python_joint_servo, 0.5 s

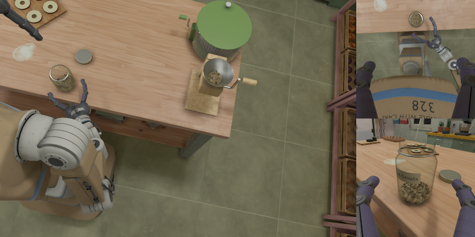R joints -26 14 -20 91 -17 20 85, 297 -91 76, 76 64 -13, 64 -77 0, 118, tips 0 -67 147, 0 68 148. L joints 161 -19 -124 78 -21 75 -53, 280 -49 497, 0 0 -100, 0 -100 0, 126, tips 0 75 146, 0 -74 147. Torso joints 724. Camera -63 -475 1175, 30 -7 -95, 19 -97 13
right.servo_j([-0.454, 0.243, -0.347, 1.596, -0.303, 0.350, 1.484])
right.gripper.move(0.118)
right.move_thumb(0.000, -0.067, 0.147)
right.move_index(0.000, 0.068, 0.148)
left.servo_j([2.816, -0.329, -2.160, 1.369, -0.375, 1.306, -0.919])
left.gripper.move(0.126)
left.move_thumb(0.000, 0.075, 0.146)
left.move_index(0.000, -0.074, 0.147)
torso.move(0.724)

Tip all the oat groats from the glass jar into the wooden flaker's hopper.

right.servo_j([-0.276, 0.145, -0.397, 1.357, -0.306, 0.442, 1.442])
right.gripper.move(0.104)
right.move_thumb(0.000, -0.059, 0.147)
right.move_index(0.000, 0.055, 0.148)
left.servo_j([2.817, -0.330, -2.157, 1.370, -0.376, 1.306, -0.917])
